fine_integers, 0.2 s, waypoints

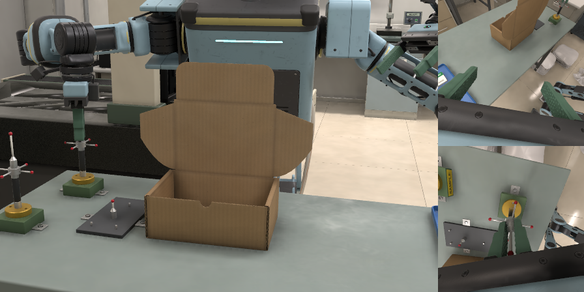R 460 -343 137, 1 -2 -100, -95 -31 -1, 12. L 356 346 288, 45 -64 -63, -86 -50 -10, 110. Base. Camera 1568 142 452, -95 -15 -28, -16 99 1
46017,-34272,13743,25341,-18490,304,1247,35562,34583,28783,21887,-13251,11172,11000,0,0,0

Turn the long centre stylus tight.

45985,-34247,13643,20020,-24194,216,0,35573,34583,28799,21886,-13252,11171,11000,11,10,5
